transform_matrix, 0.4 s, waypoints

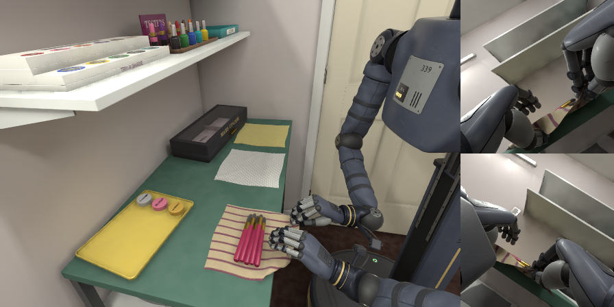R 394 90 476, 90 3 -44, 44 1 90, 0, tips 15 41 125, 21 50 126, 4 48 125, -13 47 122, -28 49 110. L 450 174 482, 83 -41 -38, -34 16 -93, 43, tips 15 -18 124, 21 -76 126, 4 -75 126, -12 -76 121, -27 -78 110. Base. Camera 524 623 1021, 8 -86 -50, -100 -6 -6
right matrix: -0.030 0.438 0.899 0.394 1.000 0.009 0.029 0.090 0.005 0.899 -0.438 0.476; gripper: 0.000; thumb: 0.015 0.041 0.125; index: 0.021 0.050 0.126; middle: 0.004 0.048 0.125; ring: -0.013 0.047 0.122; little: -0.028 0.049 0.110
left matrix: -0.442 -0.338 0.831 0.450 -0.897 0.164 -0.410 0.174 0.003 -0.927 -0.376 0.482; gripper: 0.043; thumb: 0.015 -0.018 0.124; index: 0.021 -0.076 0.126; middle: 0.004 -0.075 0.126; ring: -0.012 -0.076 0.121; little: -0.027 -0.078 0.110
base: 0.000 0.000 0.000

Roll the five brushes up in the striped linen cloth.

right thumb: 0.017 0.063 0.116; index: 0.020 0.038 0.120; middle: 0.005 0.042 0.122; ring: -0.013 0.047 0.121; little: -0.027 0.049 0.110
left matrix: -0.442 -0.339 0.831 0.454 -0.897 0.164 -0.410 0.173 0.003 -0.927 -0.376 0.496; middle: 0.004 -0.076 0.125
